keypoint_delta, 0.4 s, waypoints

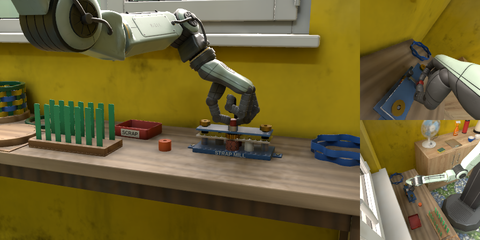R 128 233 922, 2 100 0, 98 -2 -21, 2, tips 22 41 128, 24 69 131, 8 54 76, -13 52 68. Camera 304, 0 23 97, 100 0 0

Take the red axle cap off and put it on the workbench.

R502489500504501498495501500t504525486i505476483m500500501r500500500
